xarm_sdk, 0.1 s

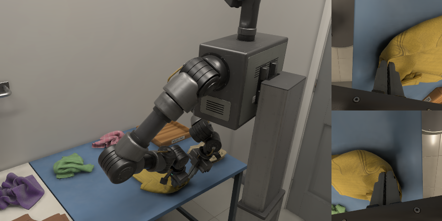R 218 28 862, 36 19 -91, -92 22 -31, 2. L 234 127 863, 25 -31 -92, 94 -14 30, 2. Base. Camera -455 1086 1755, 56 -71 -41, -77 -63 4
right.set_servo_cartesian([217.7, 27.6, 862.5, -161.1, 14.8, -98.4])
right.set_gripper_position(13)
left.set_servo_cartesian([234.1, 126.8, 862.8, 162.0, 14.8, 76.9])
left.set_gripper_position(15)
base.move(0.0, 0.0, 0.0)

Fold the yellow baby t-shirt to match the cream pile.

right.set_servo_cartesian([196.7, 30.9, 840.1, -159.8, 15.0, -98.2])
right.set_gripper_position(0)
left.set_servo_cartesian([214.6, 131.1, 841.1, 160.2, 14.6, 76.5])
left.set_gripper_position(9)
base.move(0.1, 0.0, 0.0)
